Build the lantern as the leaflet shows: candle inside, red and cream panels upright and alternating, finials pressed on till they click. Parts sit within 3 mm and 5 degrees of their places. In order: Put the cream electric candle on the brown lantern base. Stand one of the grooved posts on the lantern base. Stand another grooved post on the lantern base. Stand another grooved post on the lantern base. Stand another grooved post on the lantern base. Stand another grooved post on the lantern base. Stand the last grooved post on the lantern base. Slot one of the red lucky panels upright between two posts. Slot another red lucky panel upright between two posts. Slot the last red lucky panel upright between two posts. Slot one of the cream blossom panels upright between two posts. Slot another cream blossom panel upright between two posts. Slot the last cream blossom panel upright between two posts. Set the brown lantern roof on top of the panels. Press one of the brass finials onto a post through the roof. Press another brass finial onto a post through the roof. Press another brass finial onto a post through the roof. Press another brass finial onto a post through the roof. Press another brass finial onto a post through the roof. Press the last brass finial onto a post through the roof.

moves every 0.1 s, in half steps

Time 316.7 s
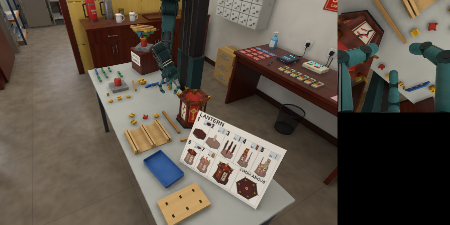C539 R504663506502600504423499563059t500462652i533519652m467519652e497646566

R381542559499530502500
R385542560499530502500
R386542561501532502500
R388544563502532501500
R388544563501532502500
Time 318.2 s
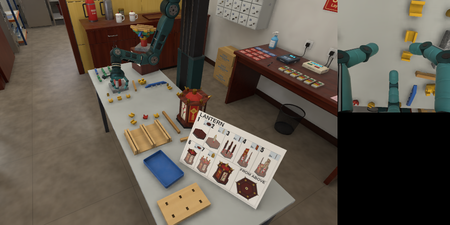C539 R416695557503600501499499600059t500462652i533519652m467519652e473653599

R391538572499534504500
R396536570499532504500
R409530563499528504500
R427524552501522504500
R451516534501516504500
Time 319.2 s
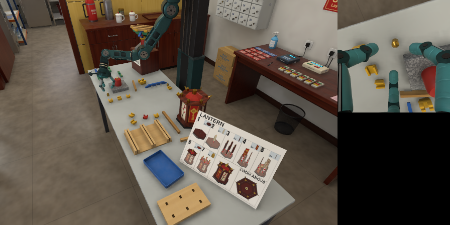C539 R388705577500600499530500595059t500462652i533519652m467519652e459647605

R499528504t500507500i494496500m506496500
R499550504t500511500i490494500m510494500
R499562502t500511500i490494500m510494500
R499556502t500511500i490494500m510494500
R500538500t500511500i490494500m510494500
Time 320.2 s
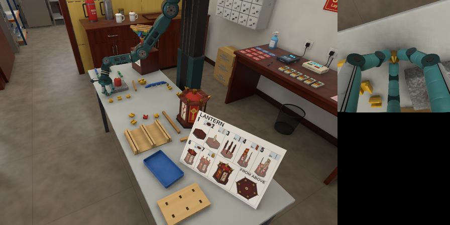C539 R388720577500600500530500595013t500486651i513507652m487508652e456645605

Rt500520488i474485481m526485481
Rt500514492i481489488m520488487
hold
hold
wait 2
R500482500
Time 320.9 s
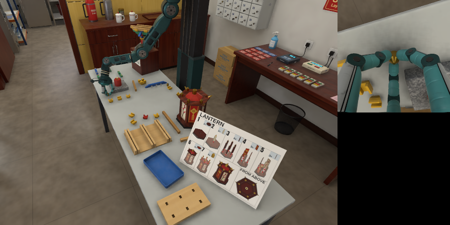C539 R388720577500600500530500595012t500487651i512507651m487507651e456645605

R501460496502498501500
R503436484502492501500
R508424465500486500500
R512434445500478500500t500516491i479488486m522487485
R518458432501474498500t500518490i477487484m524486483
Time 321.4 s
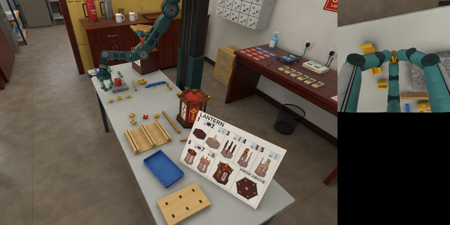C539 R390704569500600500518500598012t500487651i512507651m487507651e458646602

R516476438501478498500t500517491i478488485m523486484
R513486456501486498500t500514492i481489488m520488487
R507494477500492500500
hold
hold
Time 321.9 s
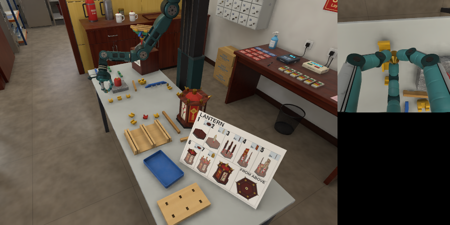C539 R392702561500600501509499600012t500487651i512507651m487507651e457644598

hold
R500500500
hold
B494500506
B483500517
B470499530
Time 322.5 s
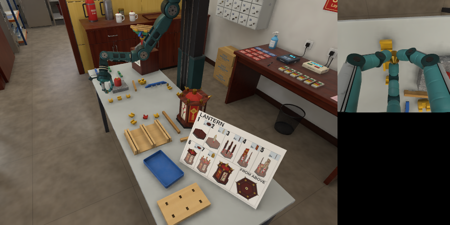C539 R395703560501600501507499600012t500487651i512507651m487507651e460644598

R508494500 B459498542
B449498551
B441497558
B435496564
R502500501 B432496569
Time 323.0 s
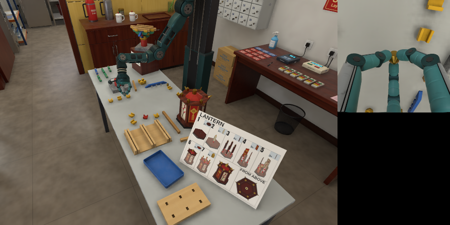C539 R432702552500600501488499599012t500487651i512507651m487507651e488644601

R502498501 B431496568
B433496567
B436496564
B443497557
B451497548
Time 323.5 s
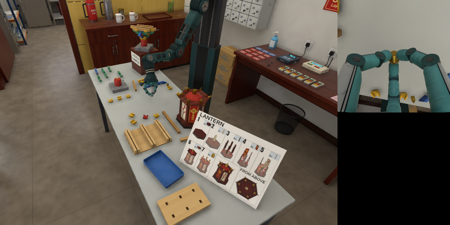C539 R479702552500600500465499594012t500487651i512507651m487507651e521644613

R496502499 B462498537
R494504497 B473499525
B486499512
R493502498
hold
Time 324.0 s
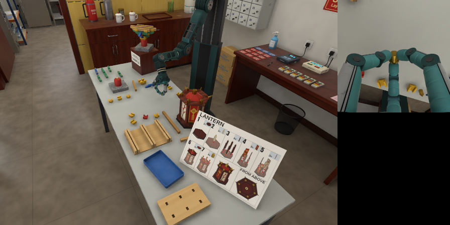C539 R494702556499600500458500591012t500487651i512507651m487507651e532644619

hold
hold
hold
hold
hold
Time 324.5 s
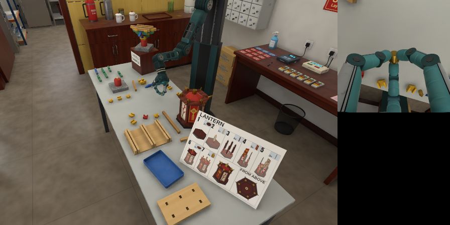C539 R494702555500600500458500591012t500487651i512507651m487507651e532644619

hold
R510490499500496500500
R526476498499490499500
R551454495500478497500
R574438493500470497500i481490488m520487486
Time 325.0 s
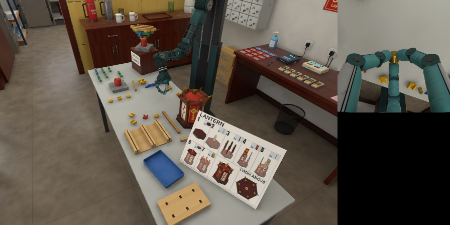C539 R499697555501600500451500587012t500487651i512507651m487507651e534645619

R589424492500464497500t500516492i479489487m522486485
R598418489499460496500t500518490i477487484m524485482
R602416485499460496500t500520488i474486481m527483479
R605418477500460497500t500521487i473485480m528483478
R607426464501462499500i473485480m528483478
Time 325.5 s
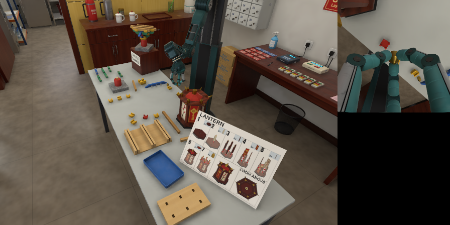C539 R524677551502600499425502566011t500487651i512507651m487507651e541646615

R606434449503462500500i473485480m528483478
R599450427503464500500
R591464413503464500500t500519489i476487483m526484481
R577482413503466500500t500515492i480489487m522487485
R564494425501470501500t500517490i477488484m524485482
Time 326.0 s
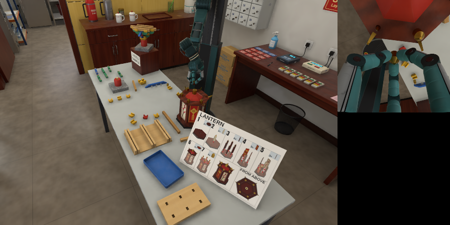C539 R548665533501600502408500539011t500487651i512507651m487507651e548634597

R546500447501480501500t500520488i474486481m527483479
R528502468500488500500t500521487i473485480m528483478
R512502486i473485480m528483478
Rt500516491i479489486m522486484
Rt500514492i481490488m520487486
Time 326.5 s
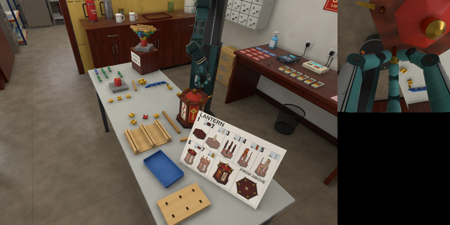C539 R555666525500600503404499529011t500487651i512507651m487507651e551628590

R500498500i481490488m520487486
Ri481490488m520487486
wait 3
R497500500
hold
hold
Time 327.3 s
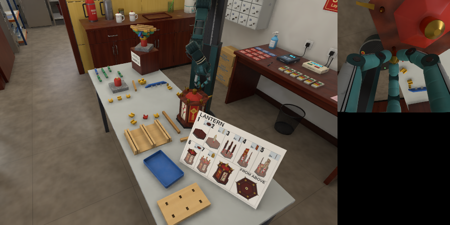C539 R555666525500600503404499529012t500487651i512507651m487507651e551628590

hold
R501500501
R501504501i481490488m520487486
R501510501i481490488m520487486
R501512501i481490488m520487486
R501512501i481490488m520487486
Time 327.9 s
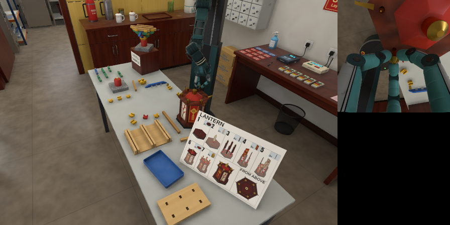C539 R555667525500600503404499529012t500487651i512507651m487507651e551628590

R500512500i481490488m520487486
R500512500i481490488m520487486
R500512500i481490488m520487486
R500512500i481490488m520487486
R500512500i481491488m520487486
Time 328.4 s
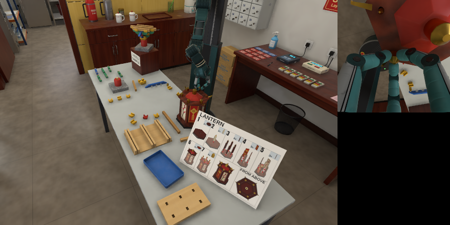C539 R555671525500600503404499529012t500487651i512507651m487507651e552629591

R500512500i481491488m520487486
R501512501i481491488m520487486
R501510501i481491488m520487486
R500512503t499517491i478489486m523485483
R500516503t499519489i475487483m526484480
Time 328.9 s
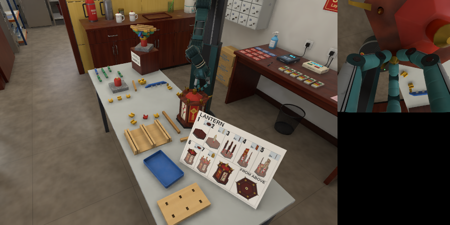C539 R555672526500600502404499529011t500487651i512507651m487507651e552630592

R500518503t499521487i473486481m528482478
R500520503t499521487i473486481m528483478
Ri473486481m528483478
Ri473486481m528483479
Ri473486481m528483479
Ri473486481m528483479
R500514500t500513493i483491490m518489489
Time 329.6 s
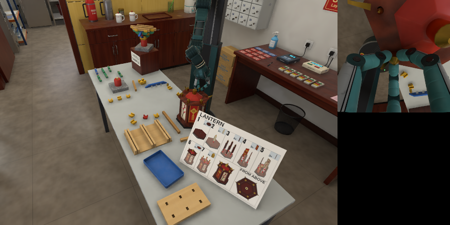C539 R555673526500600502404500529011t500487650i512507651m487507651e552630592

R500504497t500502499i497498499m503498499
R500496494t500499500i501500500m499500500
R500496494t500499500
R500490494t500499499i501501499m499500499
R500476500t500498499i502501499m499501499
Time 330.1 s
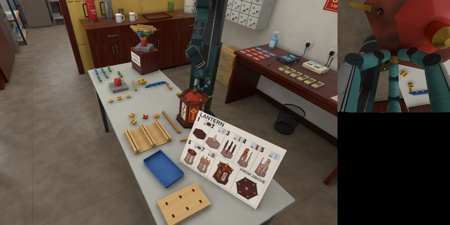C539 R555671525500600503404499529016t500485651i514508651m485509651e552629591

R498462504t500491500i507504500m494504500
R493456510500502500500t500490502i508504502m492504501
R482462525499508499500
R465480556497520497500t500496501i504502501
R449506585497528497500
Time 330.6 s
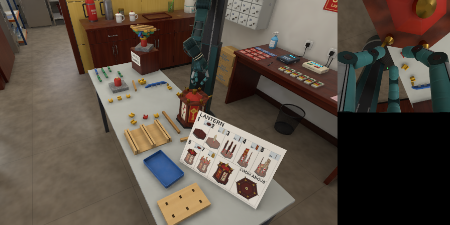C539 R550663532502600501407501537035t500474652i522513652m477513652e549632594

R437534602497532500500
R434552610499534501500
R435560612501534501500
R437562610503534500500
R435562612501534501500
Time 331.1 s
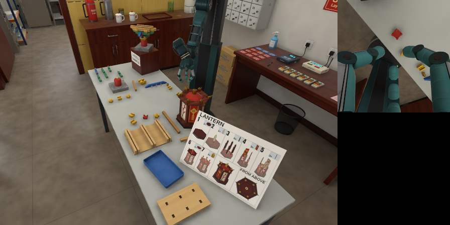C539 R533676560502600499423502563036t500474652i523513652m477513652e547650619

R437560613501534501500
R438560615501534501500
R441558615500536500500
R442558613499536501500
R442556613497538503500
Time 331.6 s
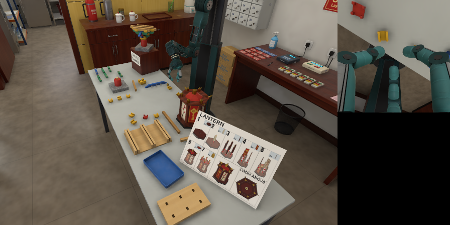C539 R518692590501600498446503584036t500474652i523513652m477513652e553659644

R442556616497538503500
R445554613496538504500
R451550602494536506500
R460540585493530507500
R472528560496520507500
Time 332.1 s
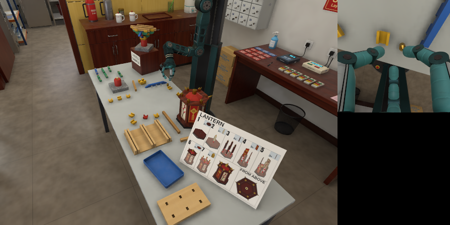C539 R505703616496600491474507596036t500474652i523513652m477513652e564660655

R482516534497512506500
R493508513500506503500
hold
hold
hold
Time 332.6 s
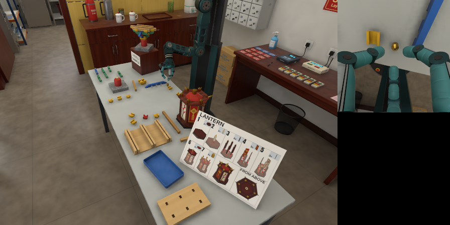C539 R504705618494599491478507597036t500474652i523513652m477513652e567660656

R499512501t500504500i497498500m503498500
R500526503i496498500
R501550504t500504500m503498500
R500564503t500505498i493496497m507496497
R500558503t500501500i499499500m501500500
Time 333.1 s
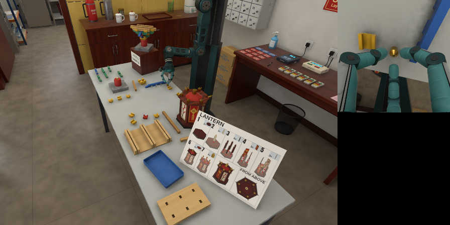C539 R504716619495599491478507597023t500480651i517510651m483510651e567660656

R500538500t500504499i494497498m505497498
R500522500t500509497i489493495m511494495
R500512500t500501500i499499500m501500500
R500504500t500495502i506504503m495503503
Rt500493503i508505504m493504504
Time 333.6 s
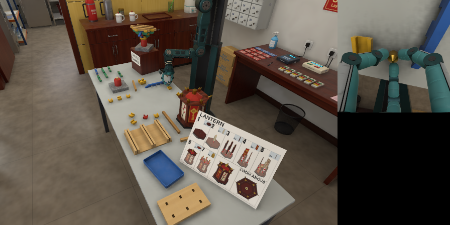C539 R504720619494599491478507597022t500480652i516509652m483510651e567660656

hold
Rt500499500i502501500m499501500
Rt500504500i497498500m503498500
Rt500510500i492496500m508495500
Rt500503499i496498499m503498499
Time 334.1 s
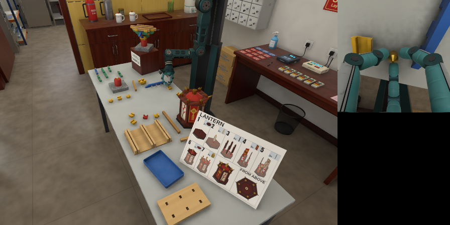C539 R504720619494599491478507597018t500483653i516509653m485509653e567660656

Rt500511495i486492493m514492493
Rt500519490i476486485m524486485
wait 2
Rt500518490i478487485m522487485
Rt500519490
Ri477487484m523487484
Rt500519489i476486483m524486483
R500498500t500520489
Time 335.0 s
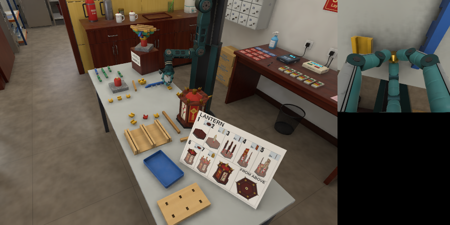C539 R504720619494599491478507597011t500486652i512507652m488507652e567660656

R500486500t500521488i475486482m525485482
R503468497
R507442482501498499500i474485481m526485481
R516422462506496497500t500522487m527485480
R527416433507496496500t500523486i472484479m528484479
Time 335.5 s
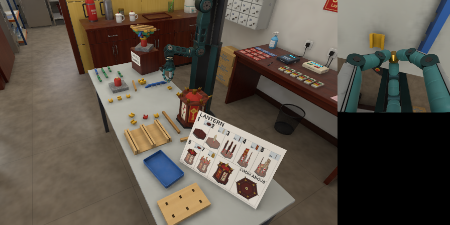C539 R506707614495600494476505597011t500486652i512507652m488507652e567660656

R539422410506496494500t500524486i471483478m529483478
R545432396503496494500
R551438391503496494500
R553442388502496496500
R553442391502496496500
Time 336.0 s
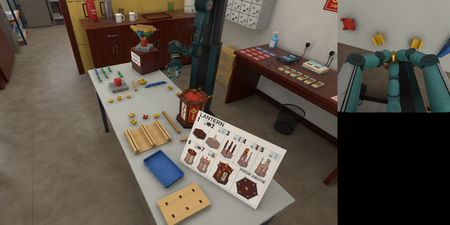C539 R519690587499600498473502596011t500486652i512507651m488507652e558660649

R553442391
R553442391
R556442391
R558442392
R559442394499500501500
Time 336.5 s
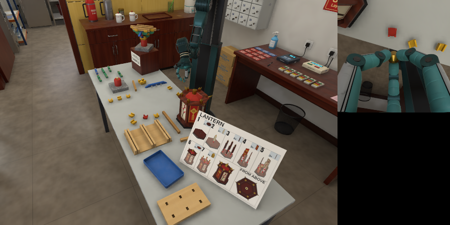C539 R533675559500600498472502596011t500486652i512507651m488507652e552655629

R558440395497500503500
R559440397497502503500
R560440395494502503500
R562448394494502503500
R565460394496504504500
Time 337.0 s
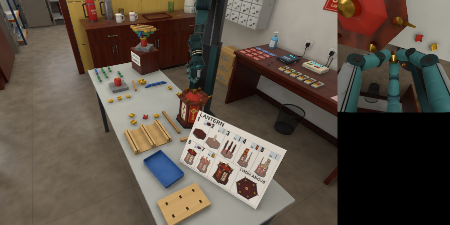C539 R548661532497600496474503597011t500486652i512507651m488507652e555644606

R567478394494504506500
R570496397491504505500
R560514415491502505500
R545526437491502505500
R525530465
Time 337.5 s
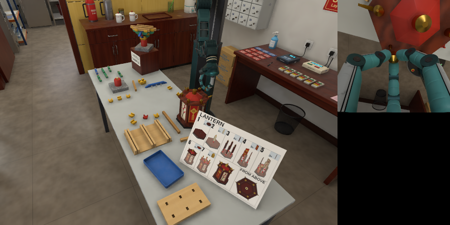C539 R563663510492599492477506597011t500486652i512507651m488507652e564633593

R509528486
R499518499
hold
hold
hold
hold
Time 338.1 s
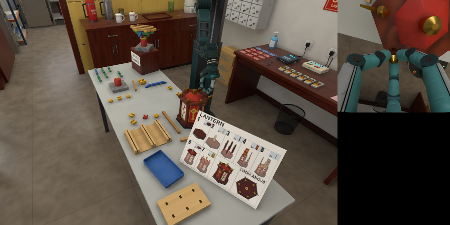C539 R564666509492599490477507597011t500486652i512507651m488507652e565634593

hold
hold
R499502501
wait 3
R500500500
R500504497
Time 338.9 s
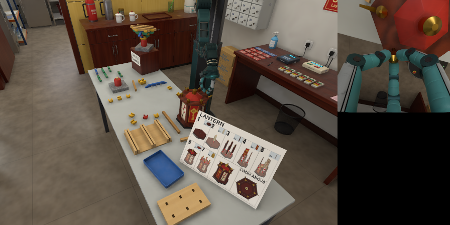C539 R564666509492599490477507597011t500486652i512507651m488507652e565634594

R500508497
R500510497
R500512500
R499512501
R499512501
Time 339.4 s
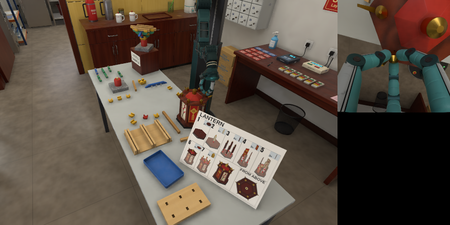C539 R563669509492599490477507597011t500486652i512507651m488507652e565634594

R500512500
R500512500
R500512500
R501512501
R500512503
